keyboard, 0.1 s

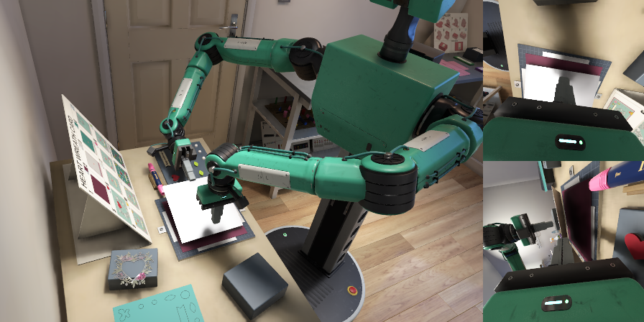R -57 741 823, 43 24 -87, -11 97 21, 1. L 30 733 656, 0 100 0, -90 0 -44, 0. Base. Camera 1666, 9 62 78, 99 -14 0

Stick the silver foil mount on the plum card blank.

R> d2 f1 s3 x1
